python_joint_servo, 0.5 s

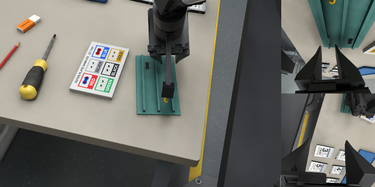R joints 16 -20 115 76 80 87, 244 -171 217, 11 21 -97, 93 32 17, 75. L joints 47 26 109 19 70 -20, 316 -34 32, 4 -53 -85, 95 29 -14, 30. Camera 255 495 548, 14 -62 -77, -95 -29 6
right.servo_j([0.288, -0.357, 2.003, 1.329, 1.402, 1.526])
right.gripper.move(0.075)
left.servo_j([0.814, 0.455, 1.905, 0.331, 1.227, -0.346])
left.gripper.move(0.030)

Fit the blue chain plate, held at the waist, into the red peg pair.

left.servo_j([0.885, 0.426, 1.944, 0.275, 1.430, -0.361])
